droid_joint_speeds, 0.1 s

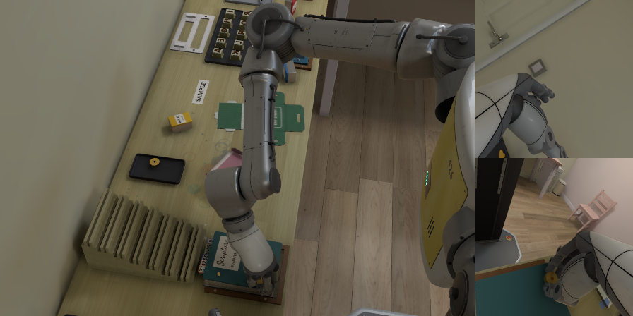R joints 73 35 -93 115 96 -44 -47, 411 30 49, 0 -1 -100, -65 76 -1, 15, tips 16 34 134, 26 66 135, 6 67 134, -11 46 60. L joints 2 94 -48 139 -59 -67 -138, 486 331 371, 79 -60 12, -61 -79 -2, 104, tips 9 10 133, 25 -112 135, 6 -113 135, -11 -113 131. Torso joints 774. Base. Camera 360 665 1176, 10 -64 -76, -98 -17 1

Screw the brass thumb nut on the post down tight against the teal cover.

[-0.99, 0.30, 0.48, 0.52, -2.46, -0.26, 2.81, 1.00, 0.000, 0.011, -0.011, 0.000, 0.000, 0.000, 0.000, -0.009, -0.010, 0.000, 0.000, 0.000, 0.00, 0.02, 0.01, 0.02, 0.02, -0.01, 0.00, 0.00, 0.000, 0.000, 0.000, 0.000, 0.000, 0.000, 0.000, 0.000, 0.000, 0.000, 0.000, 0.000, -0.009, 0.000, 0.000, 0.00]
